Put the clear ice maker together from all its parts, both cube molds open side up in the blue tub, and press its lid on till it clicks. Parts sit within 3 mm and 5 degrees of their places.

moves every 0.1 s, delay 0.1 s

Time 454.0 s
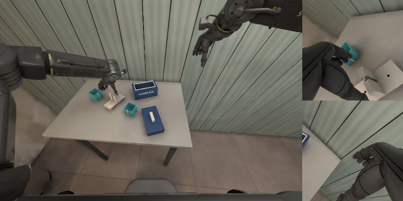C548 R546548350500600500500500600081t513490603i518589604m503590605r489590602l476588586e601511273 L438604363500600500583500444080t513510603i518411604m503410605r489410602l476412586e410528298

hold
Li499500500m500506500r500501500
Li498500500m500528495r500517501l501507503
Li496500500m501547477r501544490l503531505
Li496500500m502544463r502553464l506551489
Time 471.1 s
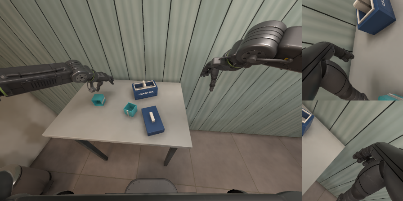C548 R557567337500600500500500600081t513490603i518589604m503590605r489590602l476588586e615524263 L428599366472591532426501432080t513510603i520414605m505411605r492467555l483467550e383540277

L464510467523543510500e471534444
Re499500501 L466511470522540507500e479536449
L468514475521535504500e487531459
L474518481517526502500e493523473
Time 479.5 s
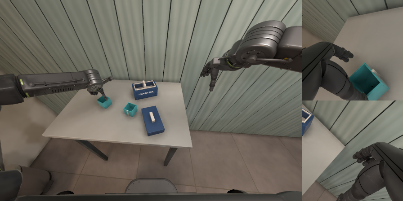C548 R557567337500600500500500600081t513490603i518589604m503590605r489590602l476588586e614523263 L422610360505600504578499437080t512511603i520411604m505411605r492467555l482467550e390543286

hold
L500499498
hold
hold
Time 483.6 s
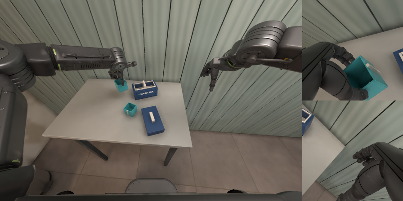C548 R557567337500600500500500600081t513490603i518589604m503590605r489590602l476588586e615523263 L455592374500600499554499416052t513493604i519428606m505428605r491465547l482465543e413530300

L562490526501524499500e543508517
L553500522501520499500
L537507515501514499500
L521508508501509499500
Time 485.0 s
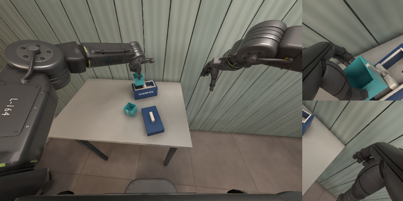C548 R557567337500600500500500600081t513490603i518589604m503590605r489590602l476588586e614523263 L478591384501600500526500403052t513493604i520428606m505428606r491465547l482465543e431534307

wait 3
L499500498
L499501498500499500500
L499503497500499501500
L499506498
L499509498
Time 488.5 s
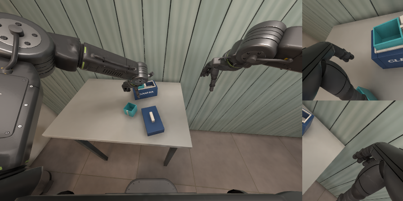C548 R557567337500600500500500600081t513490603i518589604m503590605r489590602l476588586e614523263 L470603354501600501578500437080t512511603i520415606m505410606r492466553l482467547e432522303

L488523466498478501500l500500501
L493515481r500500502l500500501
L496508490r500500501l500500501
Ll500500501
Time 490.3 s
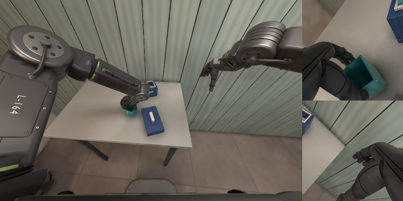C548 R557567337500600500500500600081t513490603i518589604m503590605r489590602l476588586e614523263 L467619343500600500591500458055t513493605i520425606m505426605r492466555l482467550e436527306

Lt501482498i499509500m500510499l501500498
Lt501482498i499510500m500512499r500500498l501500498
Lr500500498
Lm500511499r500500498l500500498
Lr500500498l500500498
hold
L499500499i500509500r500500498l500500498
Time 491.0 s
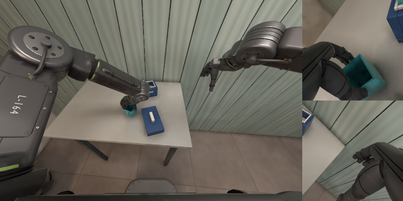C548 R557567337500600500500500600081t513490603i518589604m503590605r489590602l476588586e614523263 L466619343500600500591500458052t513491604i520426606m506426605r492466550l482467545e436528306

L499495499
L500488500500501500500
L502473504500503500500r500499499l500499499e499484493
L506459510500506500500
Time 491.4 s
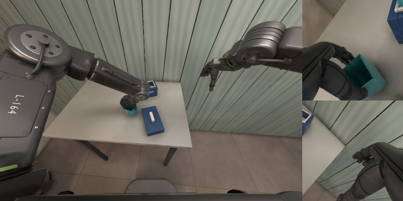C548 R557567337500600500500500600081t513490603i518589604m503590605r489590602l476588586e614523263 L467617343500600500591500458052t513491605i520426606m506426605r492467549l482467544e436527305

L512448519500511500500
L517443528500516500500
L524446539500522500500t500481497r500499499l500499499
L529452547500527500500e512492497
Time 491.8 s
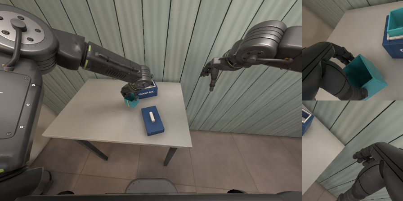C548 R557567337500600500500500600081t513490603i518589604m503590605r489590602l476588586e614523263 L471601350500600500585500447052t513491605i520426606m506426605r492466548l482466543e436519302

L533463554501531500500e517502503
L536472558501533499500e521512508
L538483561501535499500e524523512
L539492562501536499500e525536516
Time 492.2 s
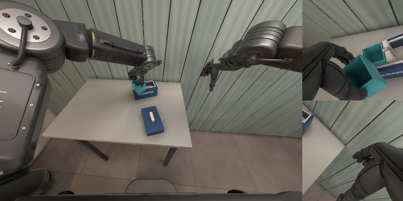C548 R557567337500600500500500600081t513490603i518589604m503590605r489590602l476588586e614523263 L482589368500600499563499422052t512491604i520426606m506426605r492465547l482465542e440519302

L535501556502532499500e524544517
L528507547502527499500e524543514
L518510531502518499500
L510510517502511499500
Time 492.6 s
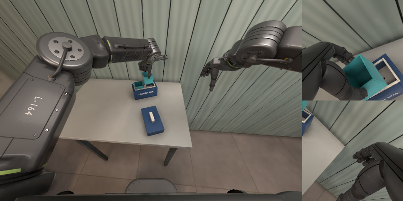C548 R557567337500600500500500600081t513490603i518589604m503590605r489590602l476588586e614523263 L493589385500600498532498405052t512491604i520426606m506426605r492465547l482465542e448530307

L504507507
hold
Lt502481498m499511499r499499500
L499501499501500500500
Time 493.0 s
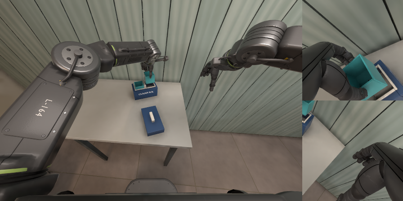C548 R557567337500600500500500600081t513490603i518589604m503590605r489590602l476588586e614523263 L495591388500600500526499403052t512491604i520426606m506426605r492465547l482465542e451535308

hold
hold
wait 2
L499500498500500501500
L499502498499499502500
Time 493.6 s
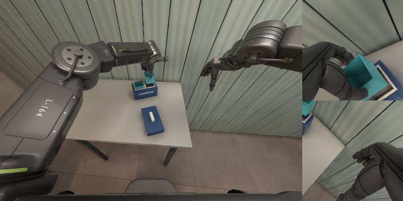C548 R557567337500600500500500600081t513490603i518589604m503590605r489590602l476588586e614523263 L495591388500600500526500404052t513491605i520426606m505426605r491464547l482465542e451535308

L499504498
L499507498e504510503
L499510498500500501500e501512503
L499511498e500513503
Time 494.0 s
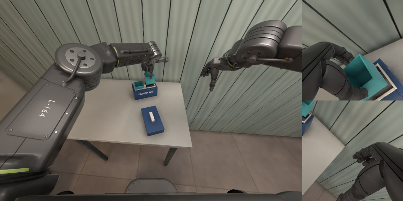C548 R557567337500600500500500600081t513490603i518589604m503590605r489590602l476588586e614523263 L495593388498600499527500404052t513491605i520426606m505426605r491464547l482465542e452536308

L499513498
L499515498
L499519498
L499524498
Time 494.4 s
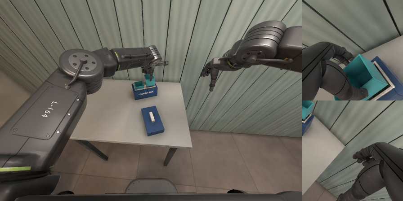C548 R557567337500600500500500600081t513490603i518589604m503590605r489590602l476588586e614523263 L495597388498600499527500404052t513491605i520426606m505426605r491464547l482465542e452540309

L499527499t500481497
L499524499
L499517499
L499509498
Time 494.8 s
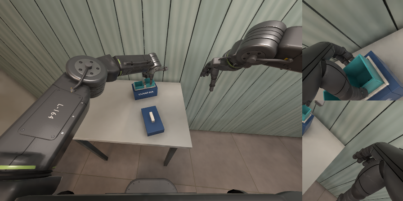C548 R557567337500600500500500600081t513490603i518589604m503590605r489590602l476588586e614523263 L495605388498600499527500404052t513491605i520426606m505426605r491464547l482465542e452545310

hold
hold
hold
hold
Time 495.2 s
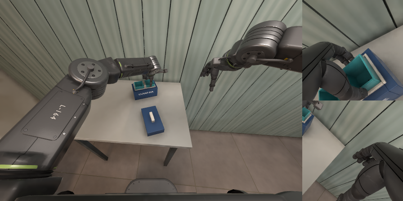C548 R557567337500600500500500600081t513490603i518589604m503590605r489590602l476588586e614523263 L495608388498600499527500404053t512491605i520425606m505426605r491464547l482465542e452546310

Lt500491499i500504500m500505499
Lt500499500i500500501m500501500
L499499499t500501500i500499500m500499500
L499497499t500501500i500498500m500498500
L499491499t500502500i500498500m500498500
L499483499t500502500i500497500m500497500
L498477498t500509500i500494500m500494500r500500501l500501503
L498476498m500496500r501503503
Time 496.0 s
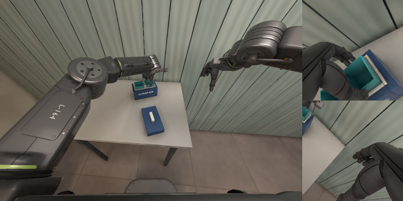C548 R557567337500600500500500600081t513490603i518589604m503590605r489590602l476588586e614523263 L495606388498600499527500404058t512494605i520422606m505423605r491464547l482465542e452545310

L498482498i500498500m500498500r500502505l501502505
Li500502500r500501503l500501502
Lr500500502l500500501
Lr500500502l500500501
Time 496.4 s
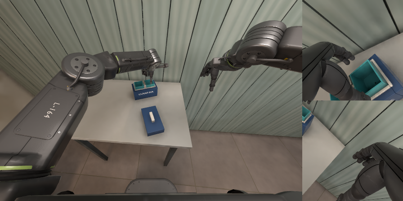C548 R557567337500600500500500600081t513490603i518589604m503590605r489590602l476588586e614523263 L495600388498600499527500404070t512502605i520419606m505419605r491466552l482467547e451542310

hold
hold
L499498492500504500500t500495500i500503499m500505500r500500503l501500503
L500497484500511500500t500489500i500509499m500511500r500500502
L501496468500523500500t500489500i500510500m500512500
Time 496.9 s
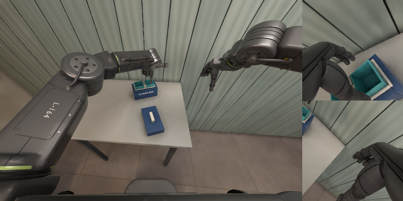C548 R557567337500600500500500600081t513490603i518589604m503590605r489590602l476588586e614523263 L495599388498600499526500403068t512501605i520421606m505420605r492466554l482467548e451542310

L502497452500535499500t500498500i500501500m500501500
L503499437500545499500t500492499i499504500m500503499r500500499l500500499e436480489
L503503428499552499500t500497500i500504500m500503500r500500501l500501500e436486486
L504508423499555499500t500496500i500503500m500504500r500500499e441494485
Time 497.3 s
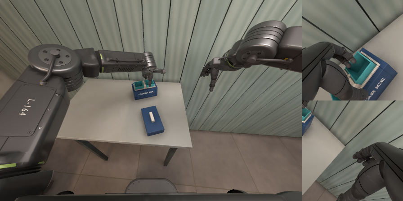C548 R557567337500600500500500600081t513490603i518589604m503590605r489590602l476588586e614523263 L496599376497600501494501400052t512492605i520428605m505428605r492466555l482467550e435536308

L504514422498557499500t501490499i500506500m500508499r500500498l500500498e449503486
L504518422498557498500t500501500i500501500m500501500r500500501l500499500e457508487
L504520424498556498500t500502500r500500501
L504520429498552498500l500500501
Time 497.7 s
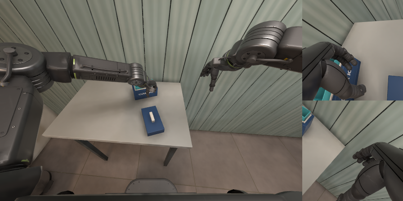C548 R557567337500600500500500600081t513490603i518589604m503590605r489590602l476588586e615524263 L498603352498600502438500422037t513484604i520434605m505435605r492466554l482467549e418534304

L504520437498547499500
L503517452499535499500
L502513468499523499500
L501508483499512499500
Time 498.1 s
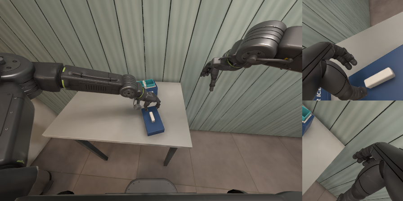C548 R557567337500600500500500600081t513490603i518589604m503590605r489590602l476588586e615523263 L499609331499600501407500464043t513489604i520433605m505433605r492466556l482467550e411539301

hold
hold
hold
hold
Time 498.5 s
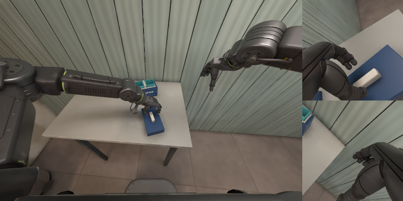C548 R557567337500600500500500600081t513490603i518589604m503590605r489590602l476588586e614523263 L499611327500600500403500474043t513489604i520433605m505433605r492466555l482467550e410541301

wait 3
L500500499
hold
hold
L499507499t500494500i500505500m500505500
L499514498
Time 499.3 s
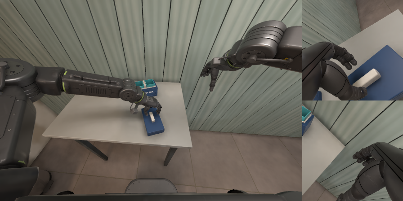C548 R557567337500600500500500600081t513490603i518589604m503590605r489590602l476588586e614523263 L499611327500600500403500474043t513489604i520433605m505433605r492466555l482467550e410541302

L499522498i500505500m500505500
L499523499500501500500t500496500i500505500m500505500e505509504
L499518499t500496500i500505500m500505500e504507503
Lt500496500i500505500m500505500
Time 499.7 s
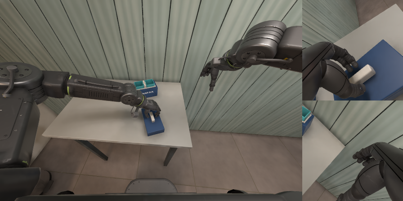C548 R557567337500600500500500600081t513490603i518589604m503590605r489590602l476588586e615523263 L499618327500600500403500474030t513482605i520439605m505440605r492466555l482467550e411544302

L500504499t500496500i500506500m500505500
Lt500496500i500506500m500505500
Lt500496500i500506500m500505500
Lt500496500i500506500m500505500
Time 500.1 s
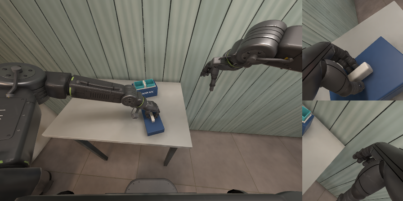C548 R557567337500600500500500600081t513490603i518589604m503590605r489590602l476588586e614523263 L499620327500600500403500475019t513478605i520446606m505446605r492466555l482467550e412545303

Lt500495500i500505500m500505500
Lt500495500i500501500m500504500
Lt500496499i499503499m500501499
Lt501491497i499506498m500503498r500500498l501500499
Lt501485495i499509497m500506497l501500498
Lm500507497r500500497
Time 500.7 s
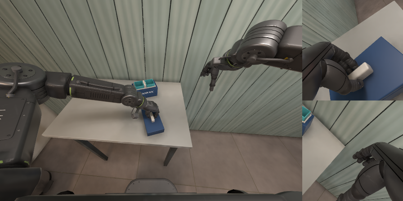C548 R557567337500600500500500600081t513490603i518589604m503590605r489590602l476588586e614523263 L499620327500600500403500475012t513474604i520450606m505450605r492466554l482467549e412545303

Lt501485495i498510497m499508497l501500498
Lm499507497r500500498l500500498
L499496499500499500500i498509497r500500498
L499490500r500500498l500500498
L498479507500494500500
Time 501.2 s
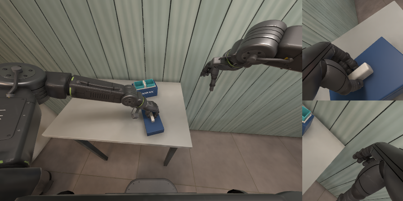C548 R557567337500600500500500600081t513490603i518589604m503590605r489590602l476588586e614523263 L499619327500600500403500475011t513474604i520451606m505450605r492467552l482467547e412545303

L496465517501486500500r500500498l500499498
L493453530501475500500
L490445543501465500500
L488443553501458499500t502484495r500499498l500499498e508466495
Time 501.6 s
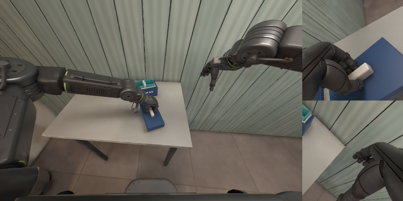C548 R557567337500600500500500600081t513490603i518589604m503590605r489590602l476588586e614523263 L498611332500600500407500462011t512474604i520451606m505450605r492467550l482466545e410540301

L487444559502454499500e515466497
L486452564502450500500e524471502
L486464568502446500500e534479507
L485477571502443500500r500499499e545489513
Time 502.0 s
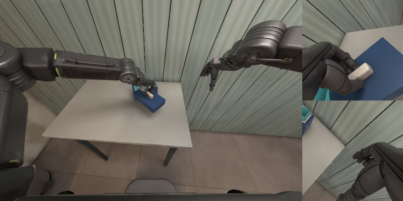C548 R557567337500600500500500600081t513490603i518589604m503590605r489590602l476588586e615523263 L494594350500600501436501424011t512474604i520451606m505450605r492466548l482465543e414530300

L484487575503441501500e556498517
L485496571503444501500e562509519
L487504562503450502500e562518517
L490509545503462501500e552520513
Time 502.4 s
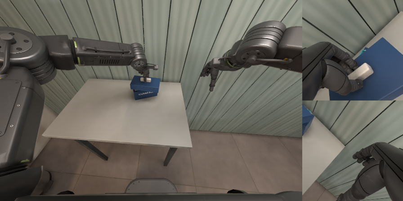C548 R557567337500600500500500600081t513490603i518589604m503590605r489590602l476588586e614523263 L490588374499600501493501400011t512474604i520451606m505450605r492465547l482465543e429528305

L493511526503476501500e535518509
L496510512
hold
hold
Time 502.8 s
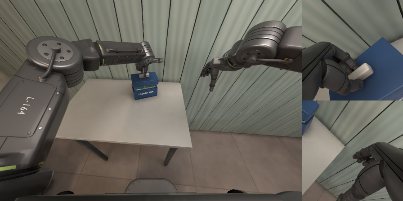C548 R557567337500600500500500600081t513490603i518589604m503590605r489590602l476588586e614523263 L487591386498600502527503404011t512474604i520451606m505450605r492465547l482465543e441533308

hold
hold
hold
hold
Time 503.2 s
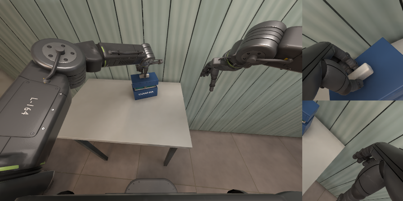C548 R557567337500600500500500600081t513490603i518589604m503590605r489590602l476588586e614523263 L487592386497600503527504404011t512474604i520451606m505450605r492465547l482465543e442534308

L499500499501499500500
L498502499501498499500
L499504498502497499500
L499505498
L500506497502499500500e499508502
